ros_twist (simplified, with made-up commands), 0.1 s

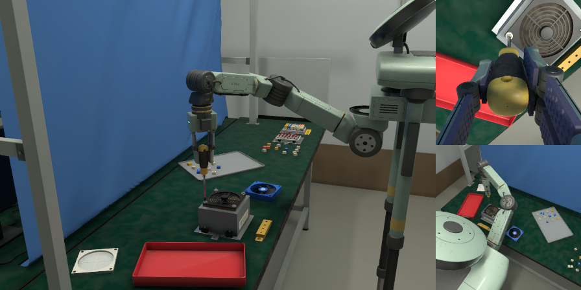R 722 323 267, 0 0 -100, -78 -63 0, 30. Base. Camera 257 1463 712, 32 -89 -31, -94 -33 -2

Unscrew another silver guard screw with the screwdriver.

twist: {linear: {x: 0.000, y: 0.000, z: 0.000}, angular: {x: -0.01, y: -0.01, z: 1.97}}
gripper: {position: 0.021}
cmd_vel: {linear: {x: 0.000, y: 0.000}, angular: {z: 0.00}}
